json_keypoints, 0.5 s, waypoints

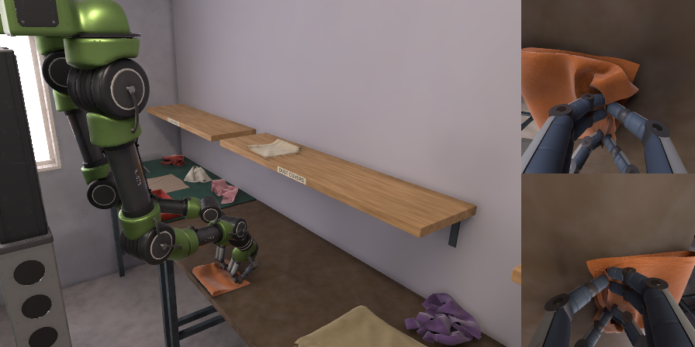R 491 -33 798, -8 18 -98, -100 0 8, 0, tips 0 -8 143, 12 8 144, -12 8 145. L 493 45 799, -9 -18 -98, 100 0 -9, 0, tips 0 7 143, 12 -8 145, -12 -8 145. Base. Camera -125 -1083 1607, 52 79 -33, 83 -55 0
{"right": {"points": [501.2, -54.8, 915.4, 501.3, -32.6, 797.0, 481.4, -32.6, 798.7], "thumb": [0.0, -8.5, 142.7], "index": [11.5, 8.1, 144.1], "middle": [-11.5, 7.7, 144.5]}, "left": {"points": [504.3, 66.8, 916.2, 503.3, 44.8, 797.8, 483.4, 44.9, 799.7], "thumb": [0.0, 7.2, 142.8], "index": [11.5, -7.8, 144.8], "middle": [-11.5, -7.9, 144.8]}, "base": [0.0, 0.0, 0.000]}

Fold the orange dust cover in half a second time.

{"right": {"points": [494.5, -53.9, 933.5, 494.2, -32.6, 814.9, 474.0, -32.6, 816.7], "thumb": [0.0, -6.5, 142.8], "index": [11.5, 6.7, 144.5], "middle": [-11.5, 6.8, 144.6]}, "left": {"points": [498.8, 65.9, 936.2, 498.1, 43.7, 817.8, 477.5, 43.7, 819.7], "thumb": [0.0, 6.2, 142.9], "index": [11.5, -6.8, 144.8], "middle": [-11.5, -6.1, 145.0]}, "base": [0.7, -0.6, 0.000]}
